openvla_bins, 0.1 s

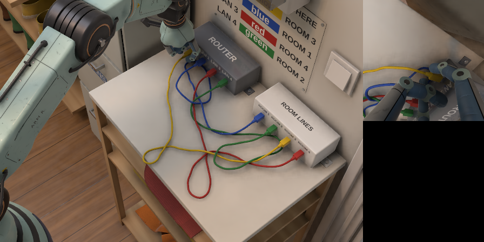R -1 -183 1487, 11 51 86, 78 -57 24, 31, tips 0 28 102, 18 10 147, -18 10 147. Base. Camera 1149, 0 -58 -82

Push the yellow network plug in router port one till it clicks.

128 128 128 128 128 128 42 128 128 128 122 125 129 134 125 129 128 128 128
